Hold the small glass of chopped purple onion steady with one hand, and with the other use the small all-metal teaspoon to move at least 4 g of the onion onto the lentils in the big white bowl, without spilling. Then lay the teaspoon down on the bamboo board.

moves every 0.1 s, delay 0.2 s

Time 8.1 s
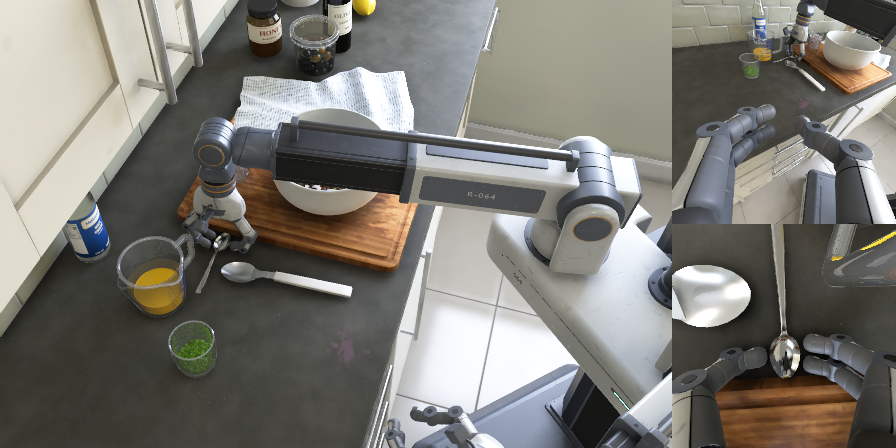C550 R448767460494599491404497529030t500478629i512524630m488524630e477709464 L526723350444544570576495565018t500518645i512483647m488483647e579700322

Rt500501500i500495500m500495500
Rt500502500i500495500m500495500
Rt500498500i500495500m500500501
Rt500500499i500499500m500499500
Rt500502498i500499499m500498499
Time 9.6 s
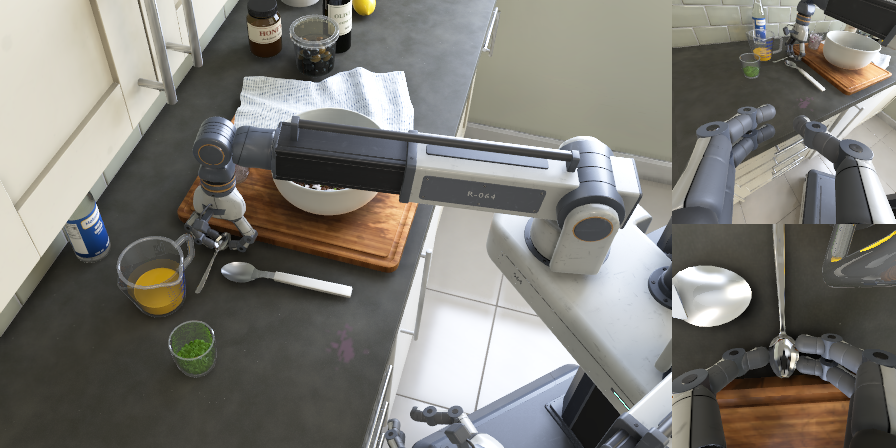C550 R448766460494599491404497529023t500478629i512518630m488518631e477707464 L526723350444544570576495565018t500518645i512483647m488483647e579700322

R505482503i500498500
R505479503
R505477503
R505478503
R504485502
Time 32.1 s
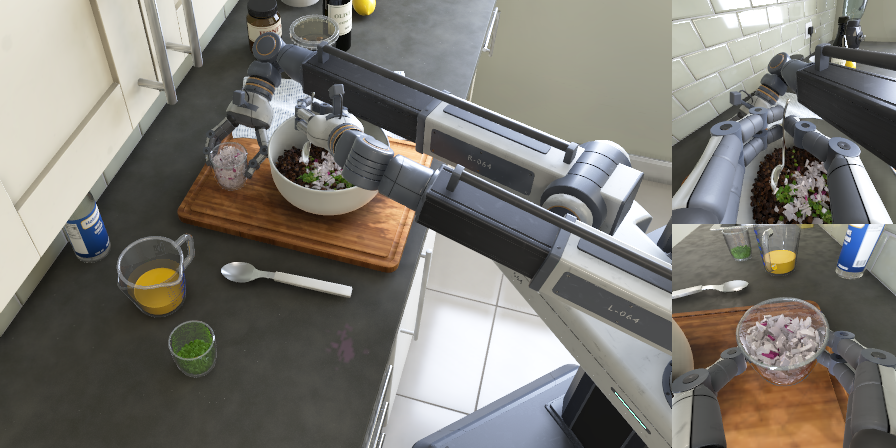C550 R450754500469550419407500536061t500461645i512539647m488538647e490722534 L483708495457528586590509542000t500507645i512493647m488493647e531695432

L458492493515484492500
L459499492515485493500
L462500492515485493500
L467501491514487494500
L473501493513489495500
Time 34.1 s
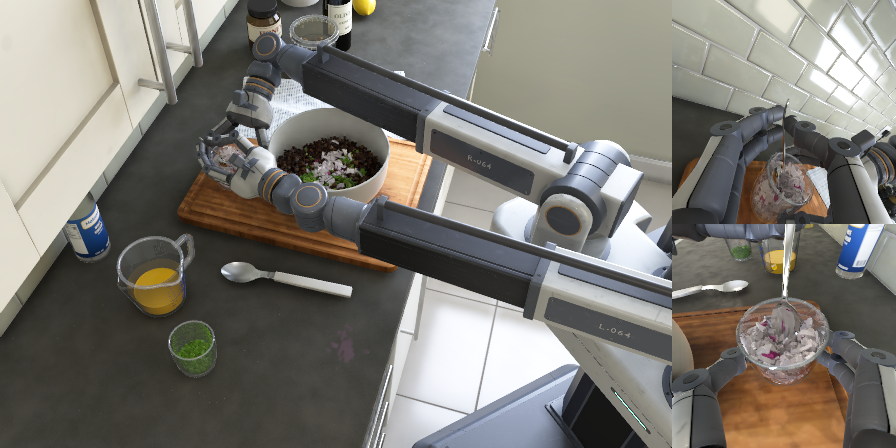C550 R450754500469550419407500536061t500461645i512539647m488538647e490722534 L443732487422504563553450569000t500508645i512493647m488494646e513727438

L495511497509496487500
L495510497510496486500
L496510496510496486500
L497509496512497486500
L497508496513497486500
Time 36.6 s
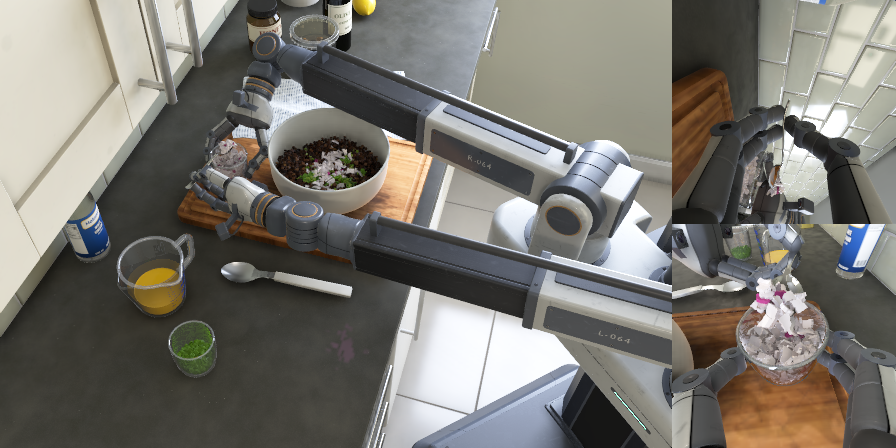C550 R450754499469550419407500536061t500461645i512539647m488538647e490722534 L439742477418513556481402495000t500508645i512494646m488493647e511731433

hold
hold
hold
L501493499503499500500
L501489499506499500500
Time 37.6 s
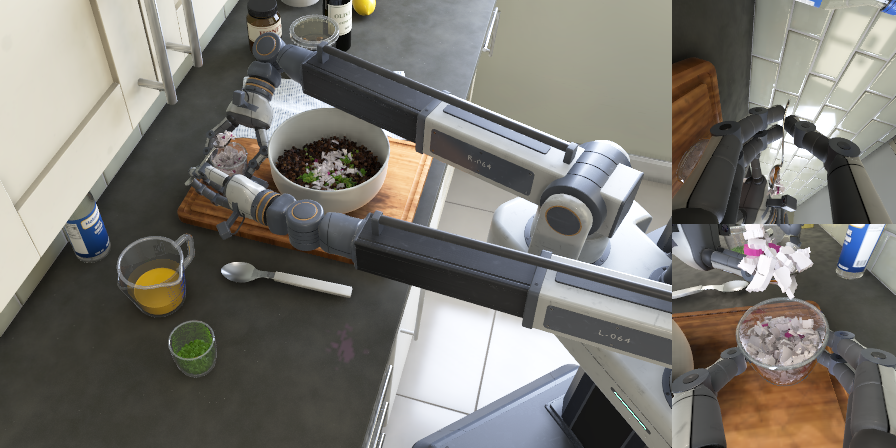C550 R450754499469550419407500536061t500461645i512539647m488538647e490722534 L439737477417509556480403485000t500508645i512494646m488493647e512729433

L509479498500506500500
L516478497500510500500
L521479497500514501500
L524483498500516501500
L525488499500516500500
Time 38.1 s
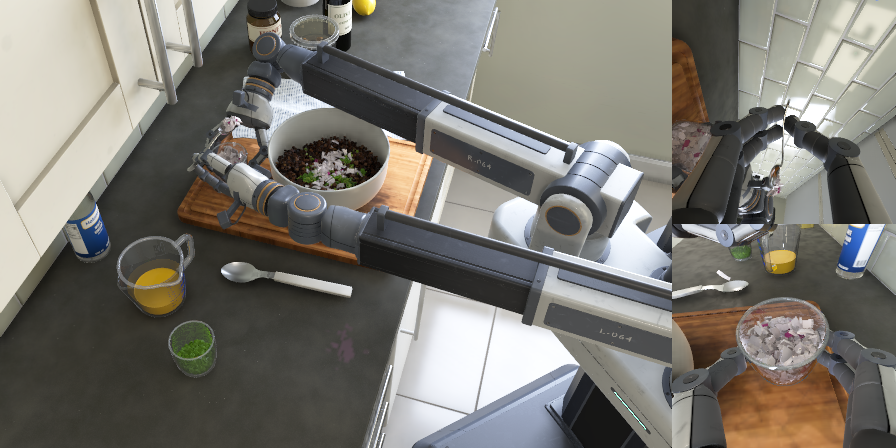C550 R450754499469550419407500536061t500461645i512539647m488538647e490723534 L444727476424508564478404485000t500508645i512494646m488493647e514720427

L526492499500516499500
L527496500499517499500
L530498500497518498500
L532499501496518498500
L531499502495517497500
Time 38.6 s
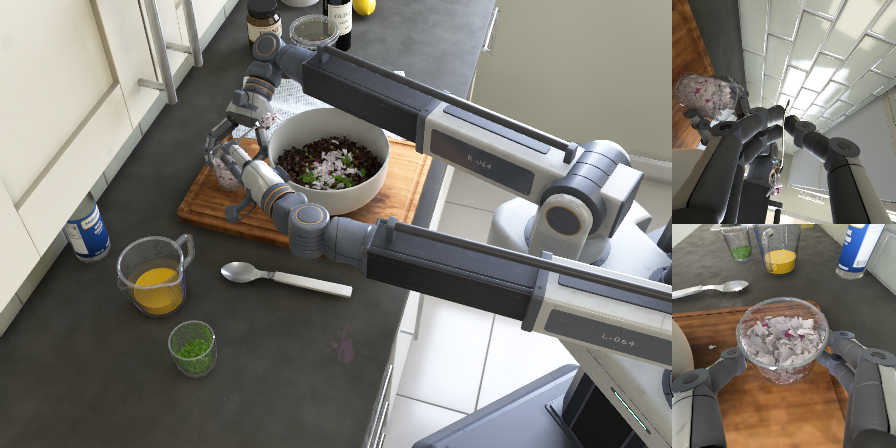C550 R450754499469550419407500536061t500461645i512539647m488538647e490723534 L458723477446509584474404494000t500508645i512494646m488493647e515716417

L528499502495516497500
L522499502495512498500
L515499501495509499500
L507499501495506502500
L501499501494504507500
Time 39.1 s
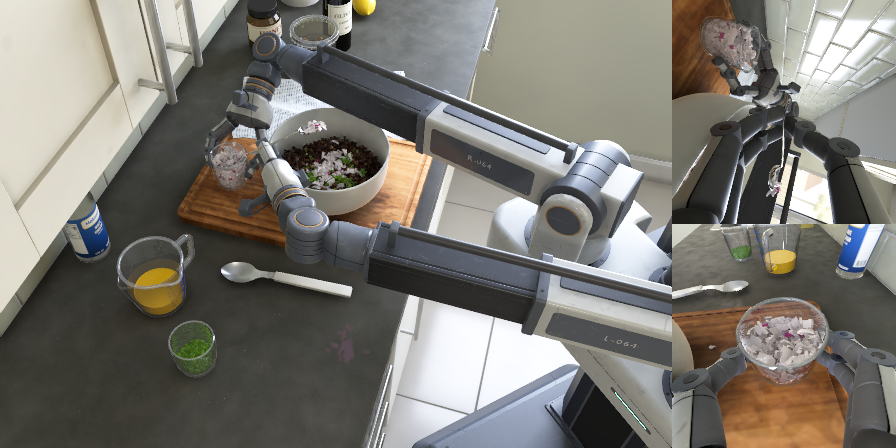C550 R450754499469550419407500536061t500461645i512539647m488538647e490723534 L473724478470519593470405510000t500508645i512494646m488493647e514712414

L499497503491504514500
L499494506489506521500
L500492508488508526500i500509496
L502492510488509529500
L506491511488509530500
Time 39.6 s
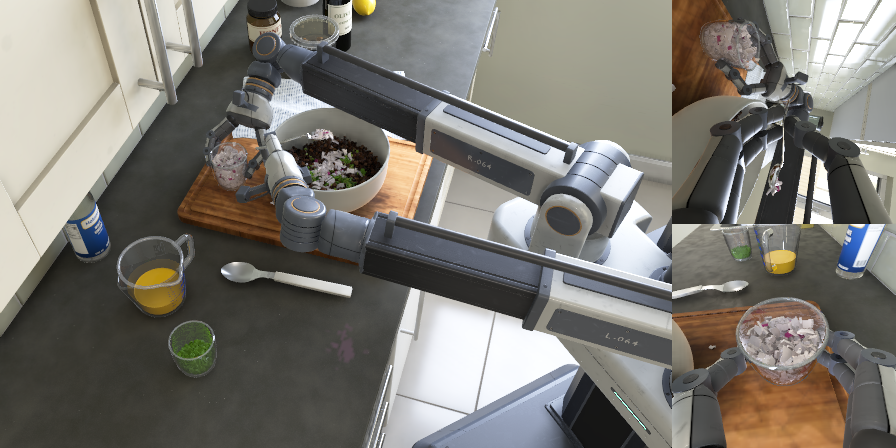C550 R450754499469550419407500536061t500461645i512539647m488538647e490723534 L473723480474527593495404527000t500508645i512494646m488493647e512707417

L509490511488509530500
L512489511489509529500
L514490511490509528500
L516491511490509529500
L517492512490509530500
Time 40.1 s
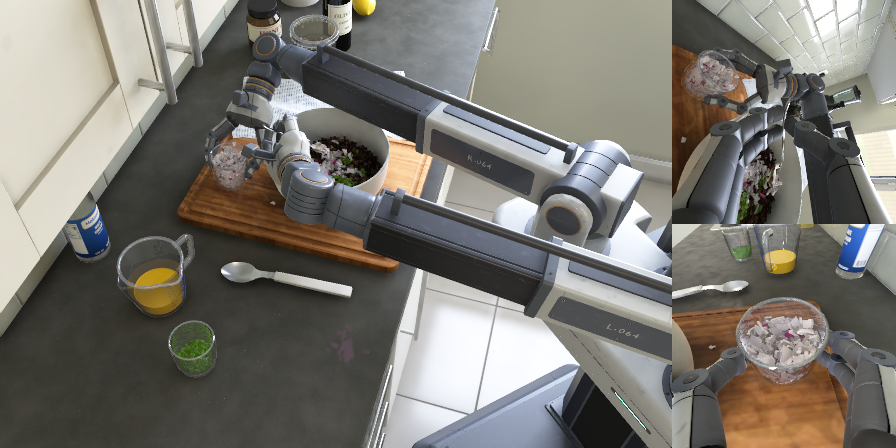C550 R450754499469550419407500536061t500461645i512539647m488538647e490723534 L478718487473533591553427542000t500508645i512493646m488493647e517701423

L519494511489509531500
L522497511489510531500
L523500509489511532500
L524504508488511533500
L525508507488511535500
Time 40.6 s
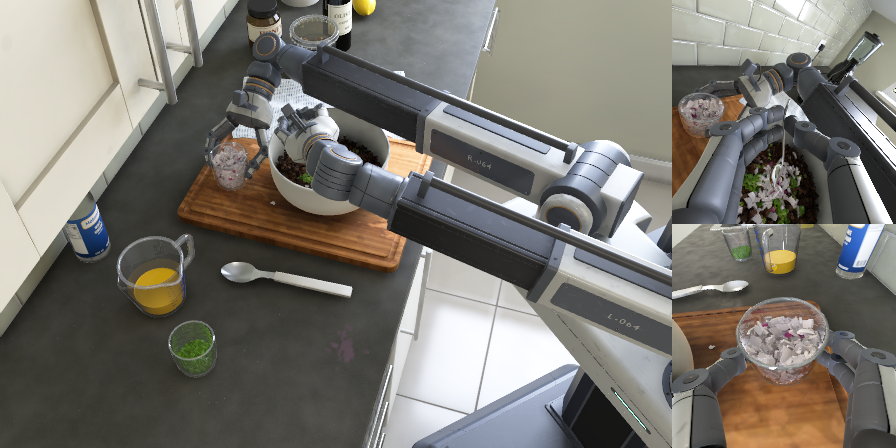C550 R450754499469550419407500536061t500461645i512539647m488538647e490723534 L488716493471534589589476539000t500508645i512493646m488493647e528699428

L524510506488510533500
L516506503492507521500
L506501501497503508500
L501499500
hold
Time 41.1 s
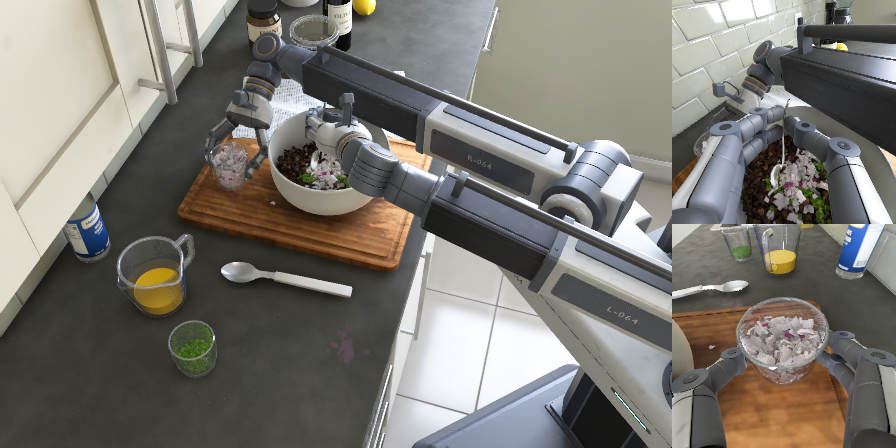C550 R450754499469550419407500536061t500461645i512539647m488538647e490723534 L497720495468535588594523525000t500508645i512493646m488493647e538702430

hold
hold
hold
L481478498505493496500
L461459498510486493500
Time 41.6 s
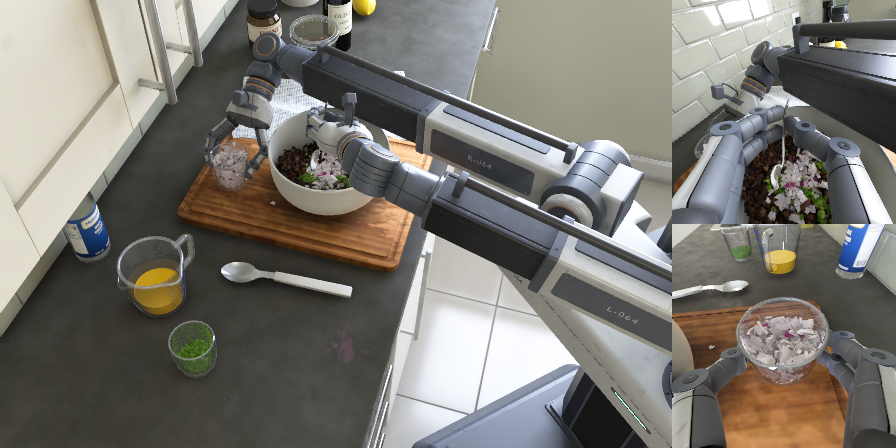C550 R450754499469550419407500536061t500461645i512539647m488538647e490723534 L497720495468535588594522525000t500508645i512493646m488493647e538702430

L453457497513483491500
L455469496514484491500
L457482493515484491500
L458492492515484491500
L460498492515484492500
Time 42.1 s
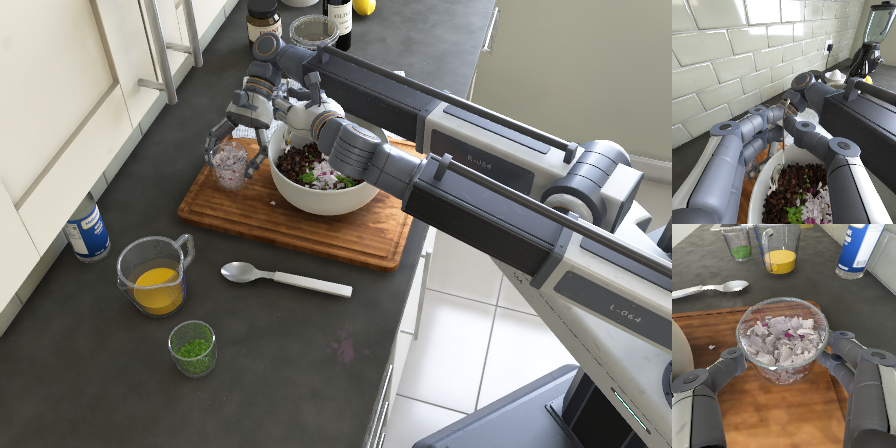C550 R450754499469550419407500536061t500461645i512539647m488538647e490723534 L474704494449522583585500552000t500508645i512493646m488493647e527694433

L462500492515485493500
L467501492514487495500
L472502492513489496500
L478506493511490497500
L481511494509492498500
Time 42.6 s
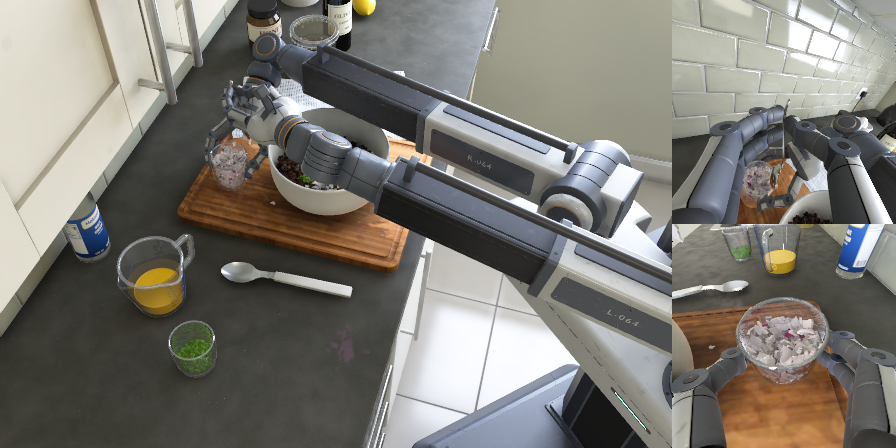C550 R450754499469550419407500536061t500461645i512539647m488538647e490723534 L456703491433510574570476567000t500508645i512493646m488493647e518701435

L484518496507493498500
L486524496507494498500
L490526496506495499500
L492526496505496499500
L496524497503498498500
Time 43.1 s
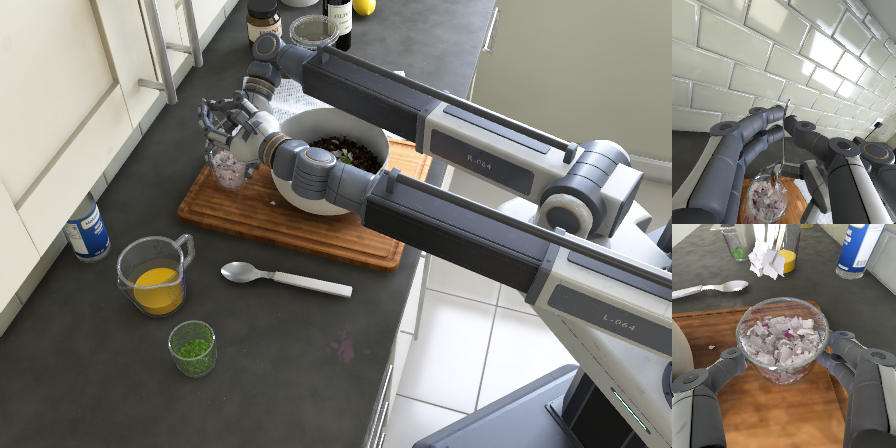C550 R450754499469550419407500536061t500461645i512539647m488538647e490722534 L446714488424502565559462571000t500508645i512493646m488493647e515713438

L498523499502499498500
L500523499502499498500
L500522499502500498500
L500519498502500497500
L499516498503499497500
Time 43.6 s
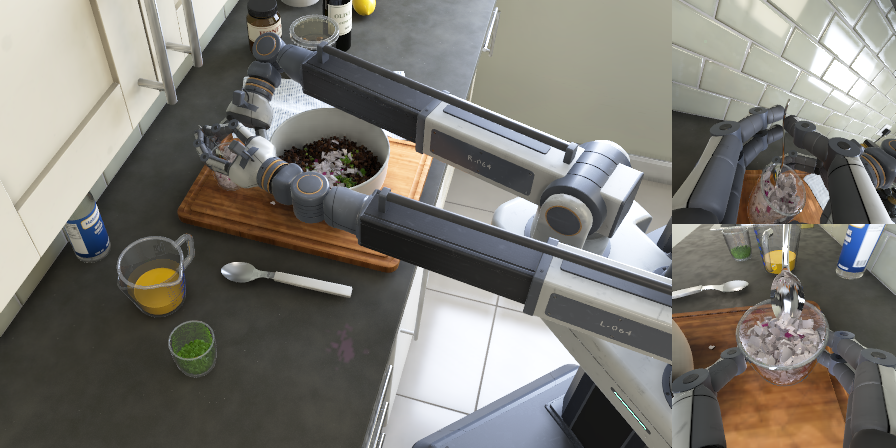C550 R450754499469550419407500536061t500461645i512539647m488538647e490722534 L444727487422502563556457571000t500508645i512493646m488493646e514724438

L499513499504498495500
L498511498505498492500
L496509497507497489500
L494510496509497487500
L495511497510496486500
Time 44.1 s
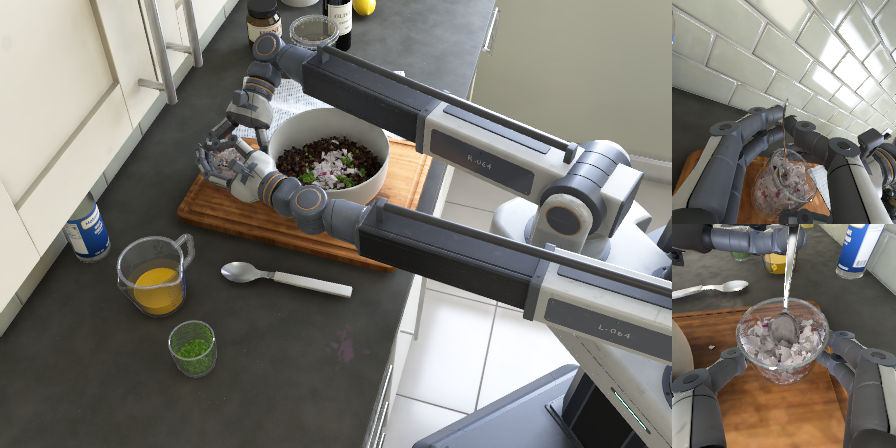C550 R450754499469550419407500536061t500461645i512539647m488538647e490723534 L443734486421506561548445568000t500508645i512493647m488494646e513728438

L495511496510496486500
L497509497512497486500
L497507496514497486500
L498506495514497487500
L498504495512497488500
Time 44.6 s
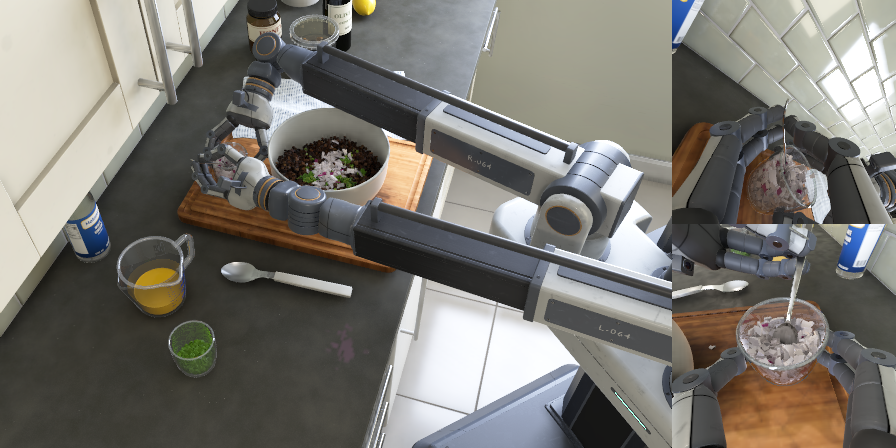C550 R450754499469550419407500536061t500461645i512539647m488538647e490723534 L440740485420514558527422557000t500508645i512493647m488494646e511729439

L499500495510497491500
L499495495508498494500
L499493495507499496500
L500492495506499497500
L500493496506499497500
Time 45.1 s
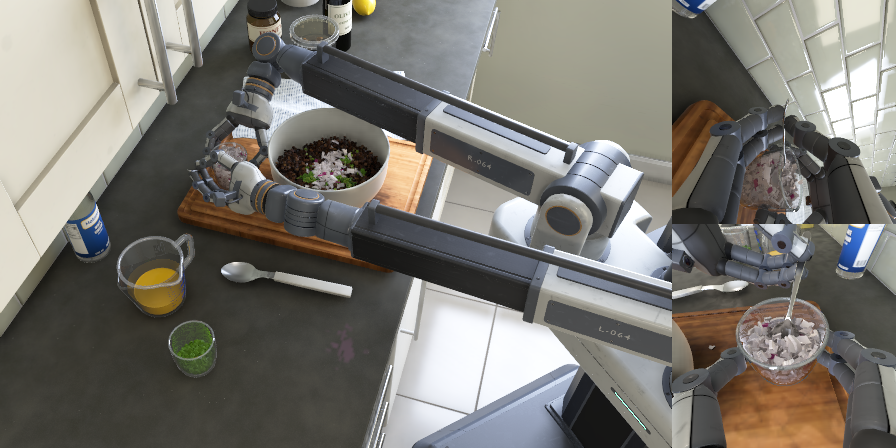C550 R450754499469550419407500536061t500461645i512539647m488538647e490723534 L439740482420517558512411543000t500508645i512493646m488493646e510728437

L500494496506498497500
L499496496506498496500
L500497496506499496500
L500498495507499496500
L500499494508498495500
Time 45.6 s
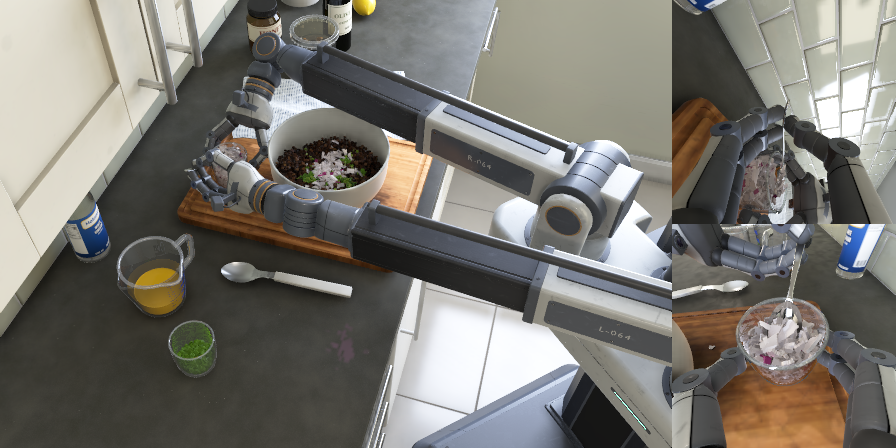C550 R450754499469550419407500536061t500461645i512539647m488538647e490723534 L438738481419516557506406534000t500508645i512493646m488493646e510726436

L500502494512497493500
L500504494516497490500
L502508494520496488500
L503509494522495487500
L503507496515497491500
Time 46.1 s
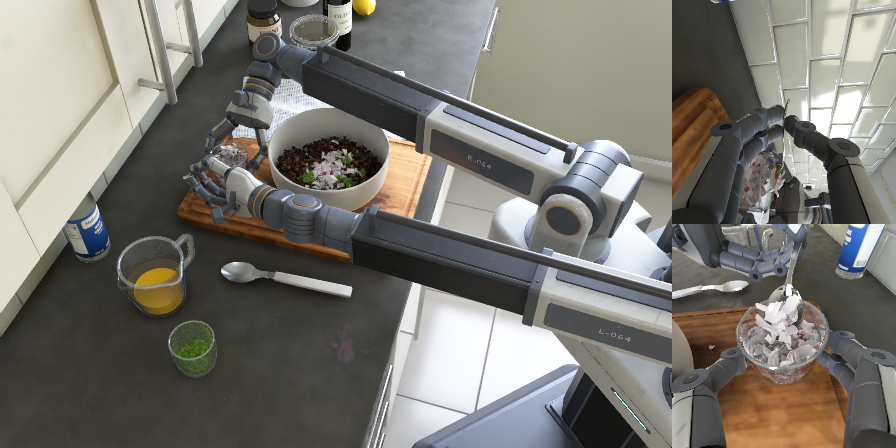C550 R450754499469550419407500536061t500461645i512539647m488538647e490722534 L438740478419514557489401509000t500508645i512493647m488493646e511729433

hold
hold
hold
Lt500488494i500508496m500510495
hold
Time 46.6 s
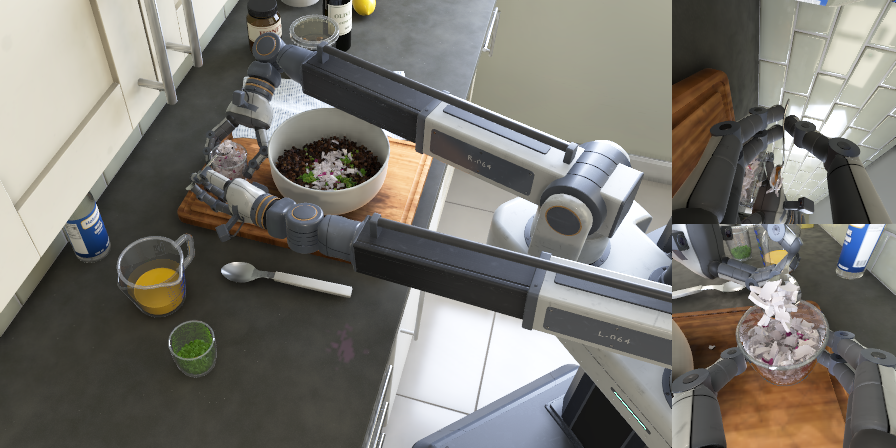C550 R450754499469550419407500536061t500461645i512539647m488538647e490723534 L439742477418513556481402496000t500508645i512493647m488493646e511731433

hold
hold
hold
hold
L500498500501500500500
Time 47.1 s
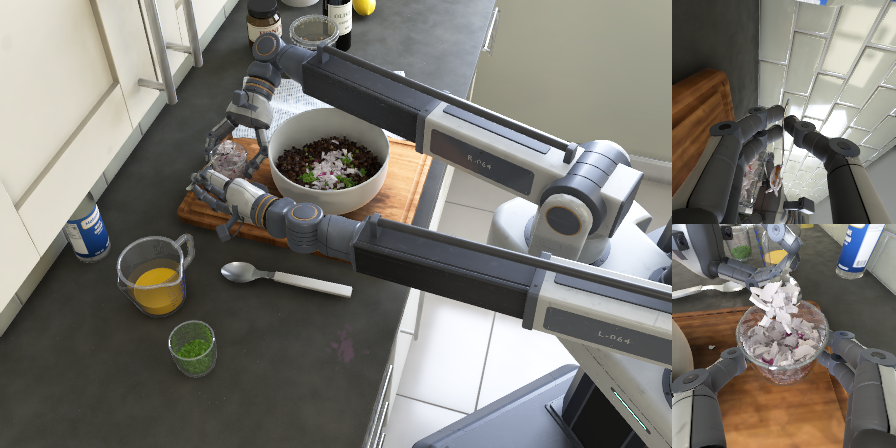C550 R450754499469550419407500536061t500461645i512539647m488538647e490723534 L439742477418513556481402496000t500507645i512493646m488493646e511731433

L501493499503499500500
L501488499506499499500
L501486499507499499500
L501486499506499500500
L501485499505499500500
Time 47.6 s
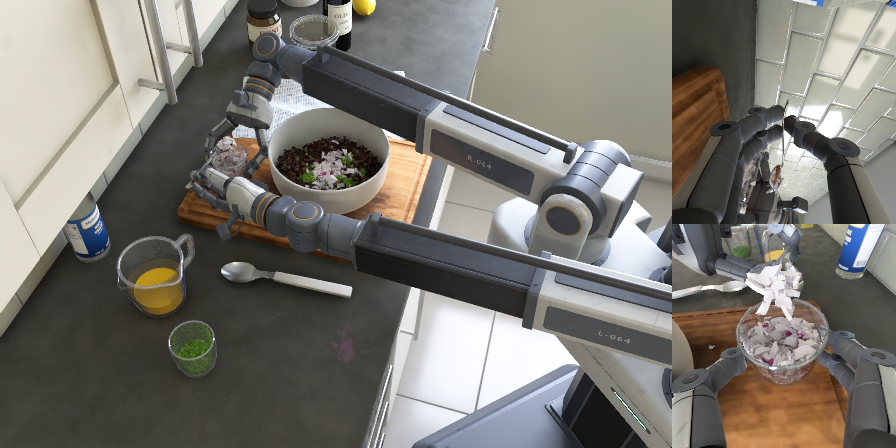C550 R450754499469550419407500536061t500461645i512539647m488538647e490723534 L439739477418511556481402490000t500507645i512493646m488493646e512730433

L502484500503500500500
L503483499502502500500
L506483499501503500500
L510483498500506500500
L514483498500509500500
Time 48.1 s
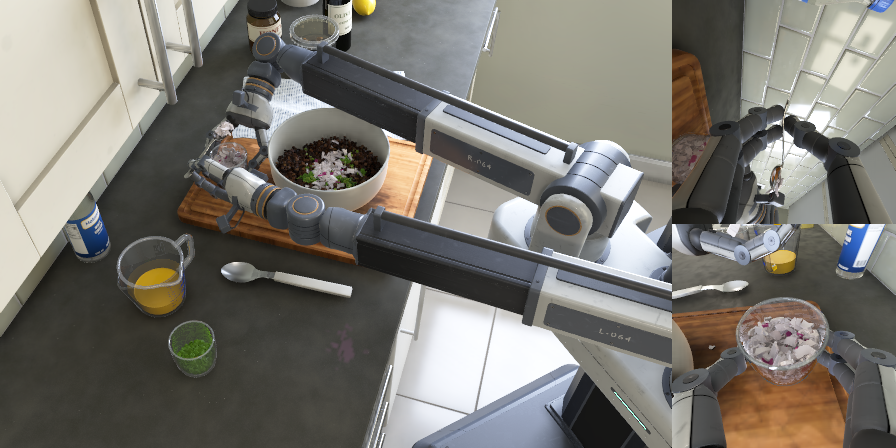C550 R450754499469550419407500536061t500461645i512539647m488538647e490723534 L440731477419507558480403484000t500507645i512493646m488493646e512725432

L516484497500511500500
L518486498500512501500
L520489499500512501500
L520492499500512500500
L522495499500514499500
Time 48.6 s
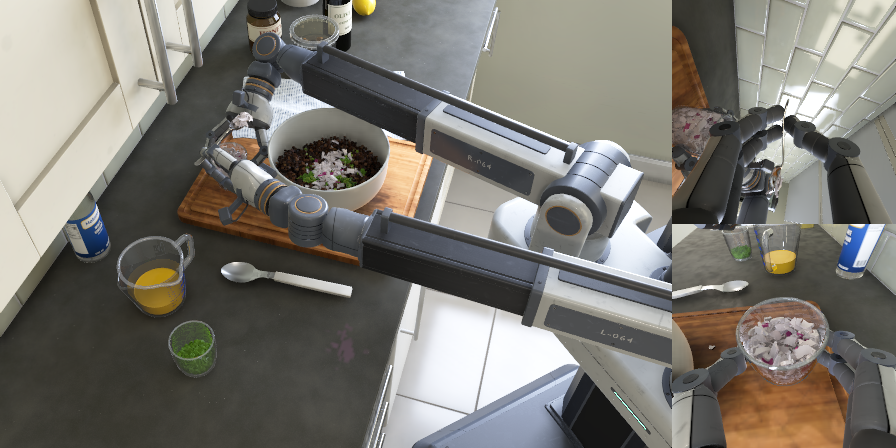C550 R450754499469550419407500536061t500461645i512539647m488538647e490723534 L449724476431507572478403489000t500507645i512493646m488493646e514719424

L525497500499515499500
L529498500497517498500
L531499501496518498500
L531499502495518497500
L529499502495516497500
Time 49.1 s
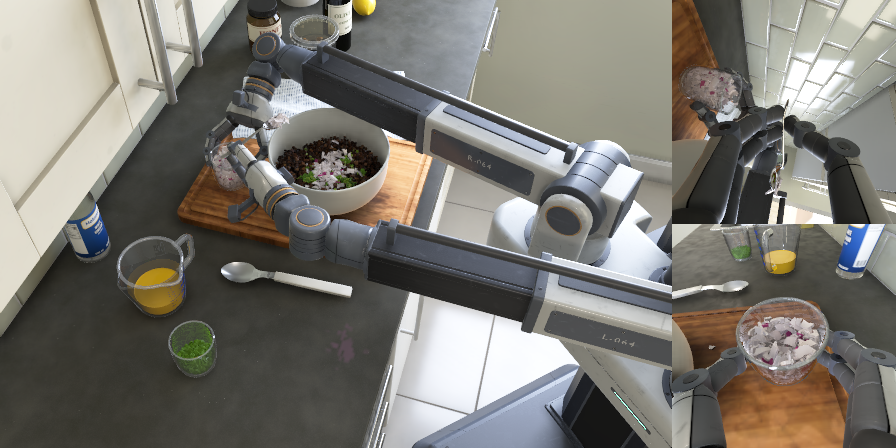C550 R450754499469550419407500536061t500461645i512539647m488538647e490723534 L463723477454512588473404499000t500507645i512493646m488493646e515716416

L523499502495513498500
L516499501495509499500
L508499501494506502500
L502498501494504507500
L498497504492505514500
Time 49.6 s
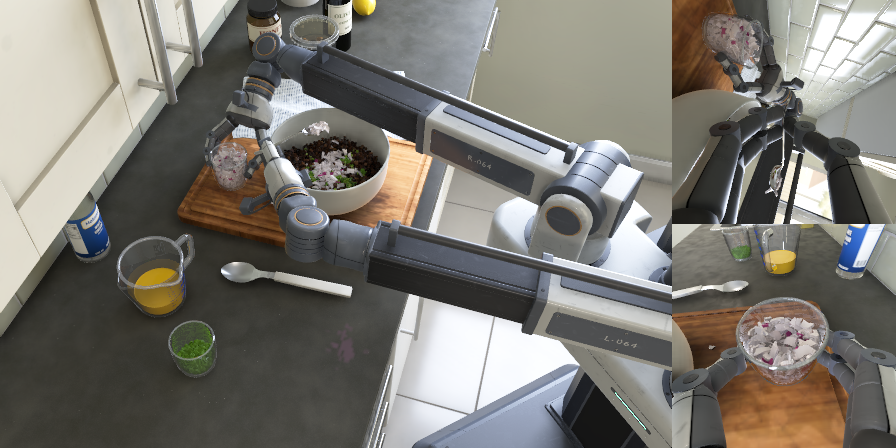C550 R450754499469550419407500536061t500461645i512539647m488538647e490723534 L473724478472521594472405513000t500507645i512493646m488493646e514711414

L498495506489506521500
L500493508488507526500
L503491509487508529500
L506490511488509530500
L509490512488509529500
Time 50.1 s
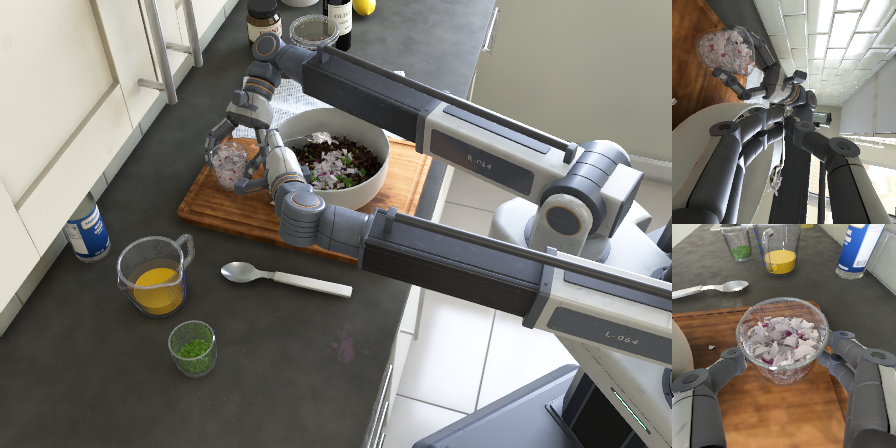C550 R450754499469550419407500536061t500461645i512539647m488538647e490723534 L473722481473529592507405531000t500507645i512493646m488493646e513706418

L512490512489509529500
L514489511490509529500
L516491511490509529500
L518493511489510529500
L519495510489510530500
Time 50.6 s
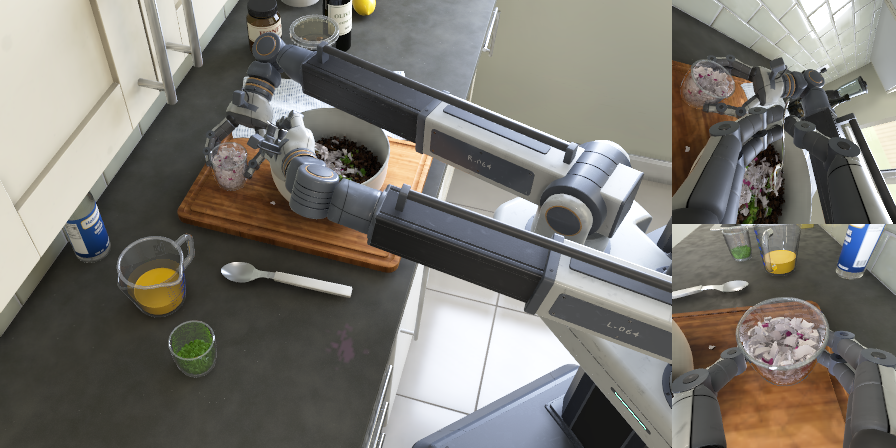C550 R450754499469550419407500536061t500461645i512539647m488538647e490723534 L479717488472533590563435543000t500507645i512493646m488493646e519700424

L521496510489510532500
L523500510489510533500
L525503509488511533500
L525507507488511534500
L524509506488511533500
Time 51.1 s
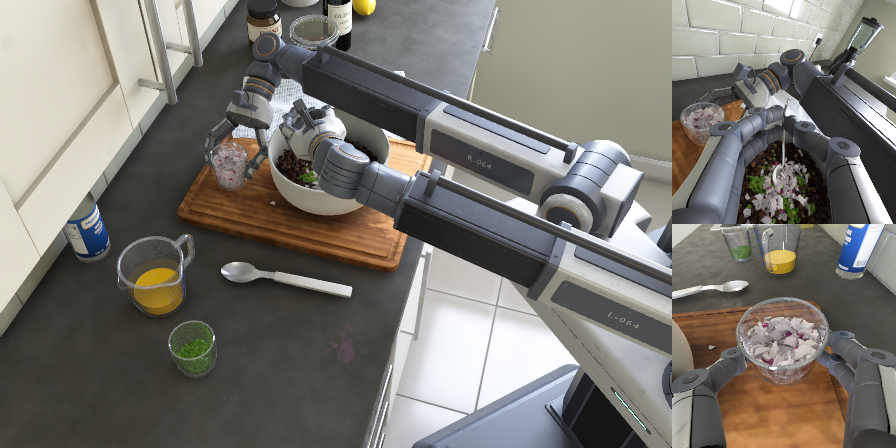C550 R450754499469550419407500536061t500461645i512539647m488538647e490723534 L490717494469534589593490536000t500507645i512493646m488493646e531699429

L516507503492507521500
L506502501497503508500
hold
hold
hold
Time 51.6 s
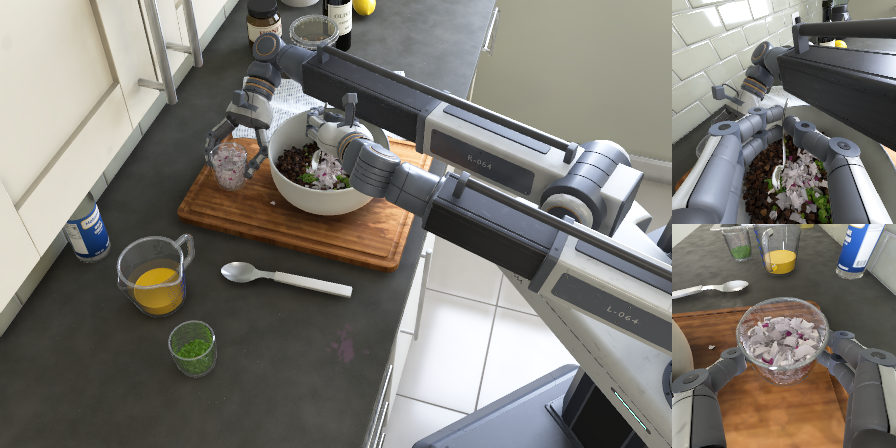C550 R450754499469550419407500536061t500461645i512539647m488538647e490723534 L497720495468534588594524525000t500507645i512493646m488493646e538702430

hold
hold
Rt500509499i500493499m500493499 L501490492502498494500
Rt500501500i500499500m500499500 L502481485504496486500
Rt500499500i500501500m500501500 L503474477506495479500
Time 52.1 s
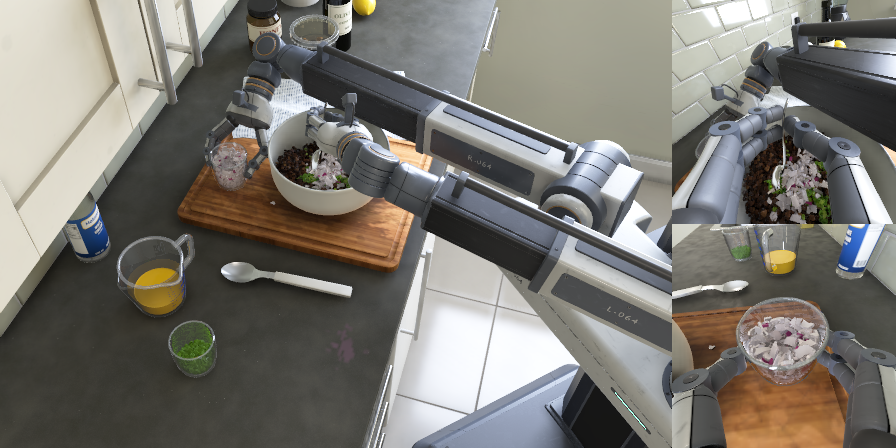C550 R450754499469550419407500536061t500461645i512539647m488538647e490723534 L497720495468535588594523525000t500507645i512493646m488493646e538701429

Rt500498500i500503500m500503500 L504472473507494474500
Rt500497500i500504500m500504500 L505474472507492472500
Rt500494500i500506500m500507500 L507479473506490471500
R501498499t500492500i500507500m500508500 L508486477506489471500
R501497500 L507491481506488472500
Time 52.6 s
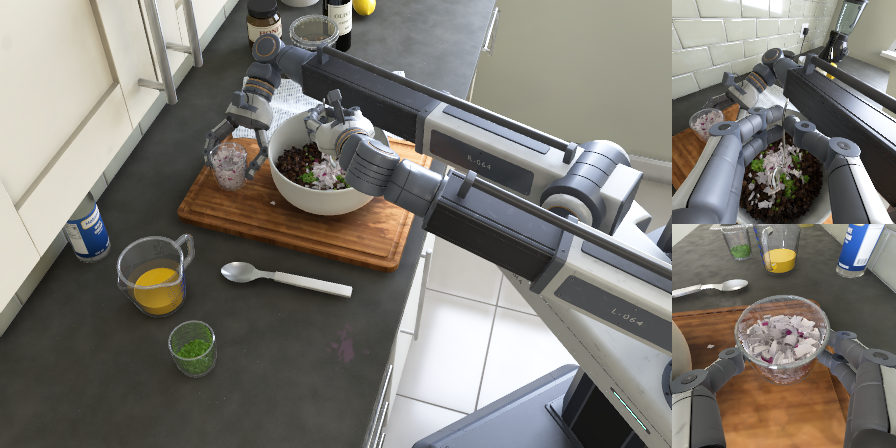C550 R450755499469550419407500536067t500458645i512542647m488541647e490723534 L498708483473538589591479537000t500507645i512493646m488493646e538689419

R504493506500499500500 L507499486506487472500
R507487514499498500500 L508504489505486473500
R510480523499499500500 L510511489504484474500
R510476531500501500500 L511516488504483474500
R509477540503506499500 L513520485503482475500
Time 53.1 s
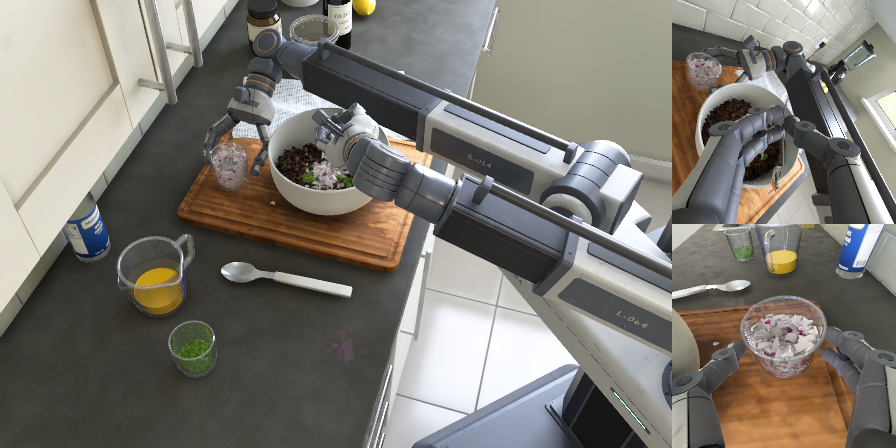C550 R452750505470550418406500535080t500451645i512548647m488548647e491720540 L502708474471544585553433552000t500507645i512493646m488493646e542687414

R506479543505510498500 L514523483502480475500
R499470526507512497500 L515525482502479476500
R492458504509513496500 L516527480502478478500
R491453490508512496500 L516528478502477479500
R495456489505511497500 L516531478503476480500
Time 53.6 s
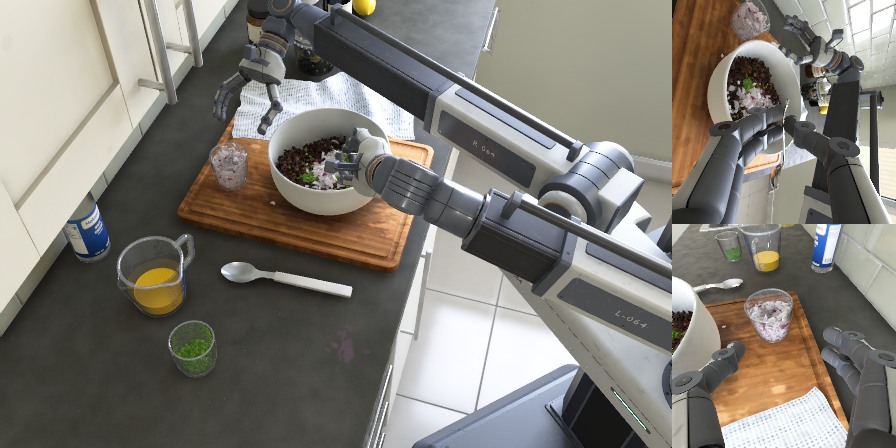C550 R452736520460559430413500550081t500451645i512548647m488548647e496702546 L509721465463554575499419558000t500507645i512493646m488493646e554693410

R498462493501509499500 L512536483504477484500
R500469496499507501500 L507541489504480489500
R501481499 L499543500503490497500
R501492499 L493541509502499503500
L492536512501502505500
